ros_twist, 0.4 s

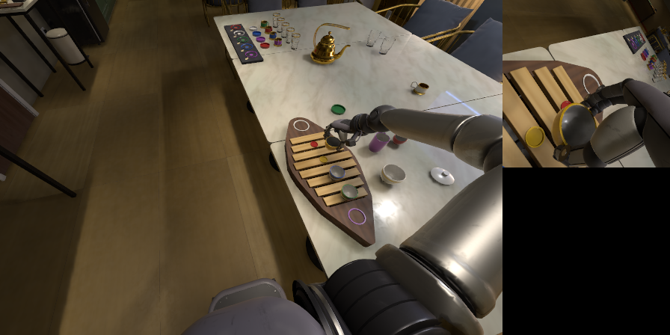R 509 -426 150, 0 0 -100, 98 21 0, 47, tips 14 6 104, 19 66 105, 4 66 105, -8 34 55. Base. Head -15 55. Camera 121 -21 675, 55 -15 -82, -26 -97 0

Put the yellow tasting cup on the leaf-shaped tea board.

twist: {linear: {x: 0.000, y: 0.004, z: -0.070}, angular: {x: 0.00, y: 0.00, z: 0.00}}
gripper: {position: 0.032}
thumb: {thumb_x: 0.000, thumb_y: 0.000, thumb_z: 0.000}
index: {index_x: 0.000, index_y: 0.000, index_z: 0.000}
middle: {middle_x: 0.000, middle_y: 0.000, middle_z: 0.000}
ring: {ring_x: 0.000, ring_y: 0.000, ring_z: 0.000}
cmd_vel: {linear: {x: 0.000, y: 0.000}, angular: {z: 0.000}}
head: {pan: 0.00, tilt: 0.00}
